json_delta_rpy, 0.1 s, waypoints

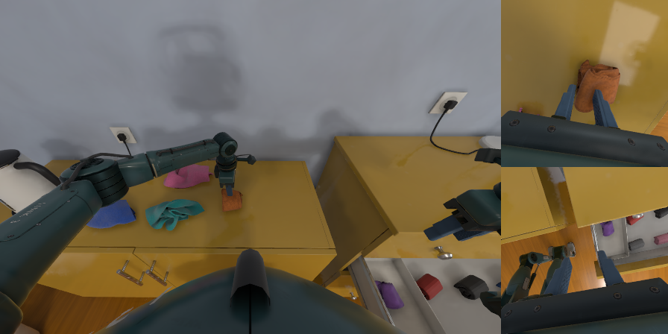R 260 -383 482, 9 0 -100, -1 -100 0, 45. L 526 78 294, 0 0 -100, -100 -1 0, 30. Base. Head 0 43. Camera 112 0 797, 73 0 -68, 0 -100 0

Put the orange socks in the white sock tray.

{"right": {"position": {"x": -0.1, "y": 0.0, "z": 0.0}, "rotation": {"roll": -0.2, "pitch": 0.0, "yaw": -0.2}}, "left": {"position": {"x": -7.2, "y": 4.9, "z": 24.4}, "rotation": {"roll": 0.0, "pitch": 0.3, "yaw": 1.2}}, "base": {"forward": 0.1, "left": 0.1, "turn_left": 0.0}, "head": {"pan": 0.9, "tilt": 0.0}}
